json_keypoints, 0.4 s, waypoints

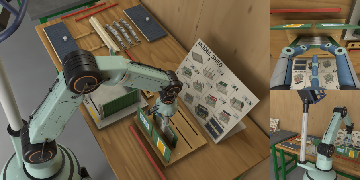R 487 -83 147, 3 1 -100, 50 87 2, 34, tips 0 -25 146, 22 12 147, -22 13 147. Base. Camera 60 -569 1218, 29 51 -81, 87 -49 0
{"arm": {"points": [483.2, -83.5, 267.2, 473.8, -106.1, 146.7, 500.7, -59.3, 147.9], "thumb": [0.0, -24.9, 146.5], "index": [21.5, 12.3, 146.5], "middle": [-21.9, 12.7, 146.6]}, "base": [0.0, 0.0, 0.000]}

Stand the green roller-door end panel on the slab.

{"arm": {"points": [483.6, -87.9, 214.7, 475.0, -111.1, 94.2, 501.6, -63.9, 95.4], "thumb": [0.0, -24.7, 146.7], "index": [22.0, 12.0, 146.5], "middle": [-21.9, 12.8, 146.6]}, "base": [0.0, 0.2, 0.000]}
